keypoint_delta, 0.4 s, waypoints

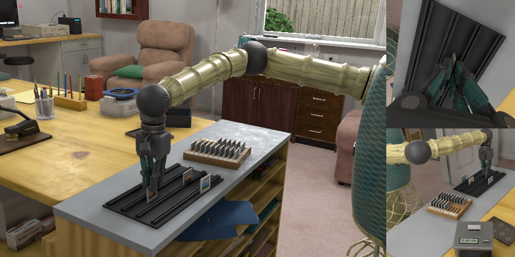R -95 492 972, 0 100 0, -89 0 46, 10. Camera 550, 1 32 95, 100 -3 0

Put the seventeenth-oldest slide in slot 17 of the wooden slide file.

R500500500491500505509500496
